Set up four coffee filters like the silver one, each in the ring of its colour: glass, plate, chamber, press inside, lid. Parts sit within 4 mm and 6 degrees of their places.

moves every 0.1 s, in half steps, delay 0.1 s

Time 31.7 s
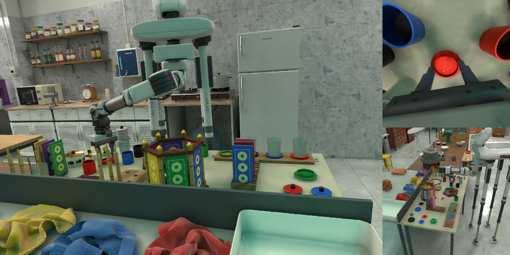C514 R395603534500600499436499423058e472518496

R506454497
R523428490
R544418480
R570424472e595460506
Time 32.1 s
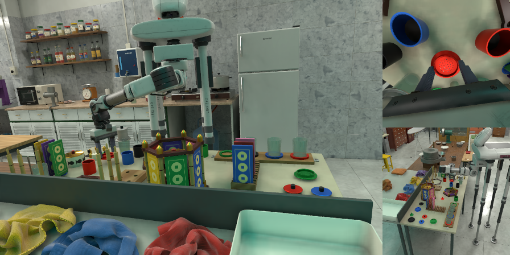C514 R398592533500600499436499423058e480510496

R587440466e615468512
R597456462
R603468461
R605478463
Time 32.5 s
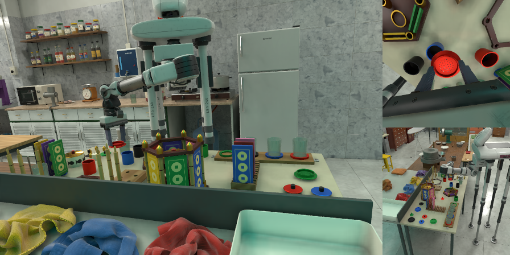C514 R414581526500600499436499423058e499505499

R607484465
R609488465
R612492466
R610496467
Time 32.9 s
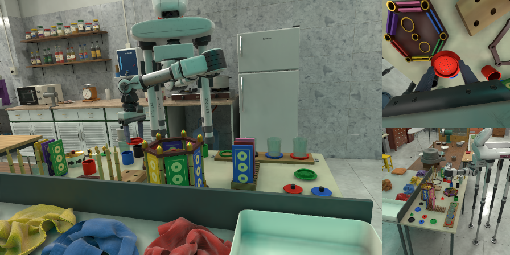C514 R437577518500600499436499423058e526502510

R610498469
R612498470
R612498474
R612500474
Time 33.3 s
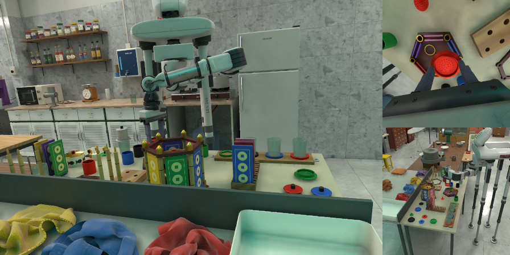C514 R460577512500600499436500423058e548502529

R612500476e563510603
R613500478
R613498478
R615498480
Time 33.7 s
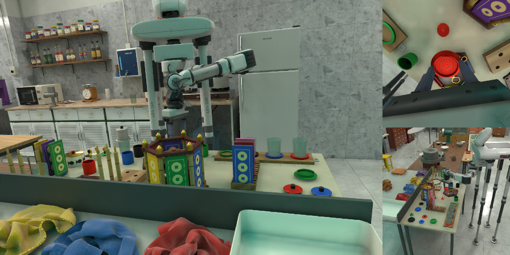C514 R484577506500600500436500423058e562503552

R615500482
R613500484
R613498486
R613498488
